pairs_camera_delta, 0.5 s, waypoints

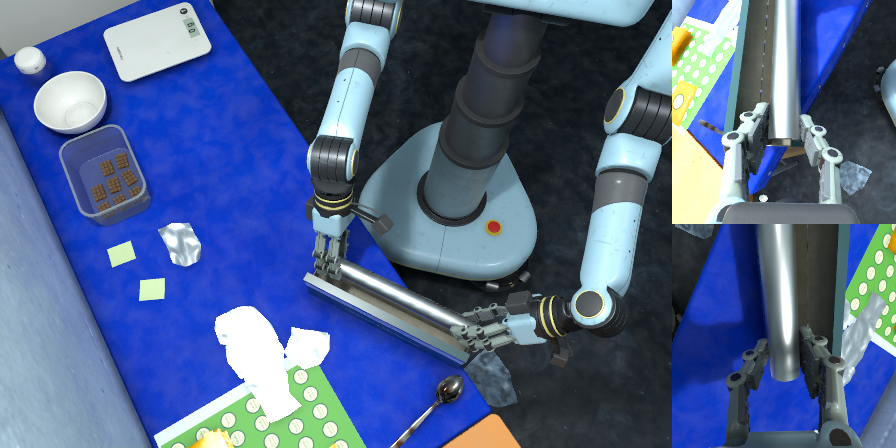R -2 75 1053, 1 77 64, -45 58 -68, 31. L 224 180 1003, -72 22 65, 43 -59 68, 33. Camera 1070, -1 -41 -91

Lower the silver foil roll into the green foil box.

R: position x=-5 y=+16 z=+5 rotation rx=-0.1 ry=-0.2 rz=+0.1 grip=-8 | L: position x=-5 y=+17 z=+5 rotation rx=+0.0 ry=+0.0 rz=-0.2 grip=-9
